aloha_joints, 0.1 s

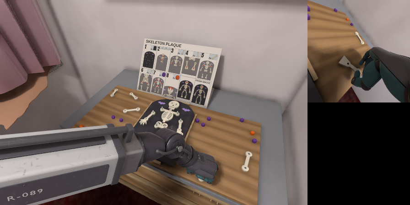R joints 17 68 28 -28 -38 46, 585 -207 796, -1 0 -100, 70 -72 -1, 6, tips 18 30 104, 18 66 105, 6 36 87, -9 32 78, -18 32 70. Torso joints 691. Base. Camera 297 -323 1382, 49 57 -66, 72 -69 -6
[0.300, 1.180, 0.028, -0.486, -0.660, 0.803, 0.07, 0.018, 0.030, 0.104, 0.018, 0.066, 0.105, 0.006, 0.036, 0.087, -0.009, 0.032, 0.078, -0.018, 0.032, 0.070, 0.691, 0.000, 0.000, 0.000]

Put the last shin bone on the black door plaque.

[0.298, 1.175, 0.029, -0.496, -0.657, 0.813, 0.07, 0.018, 0.030, 0.104, 0.018, 0.066, 0.106, 0.006, 0.036, 0.087, -0.009, 0.032, 0.078, -0.018, 0.032, 0.071, 0.691, 0.000, 0.000, 0.000]
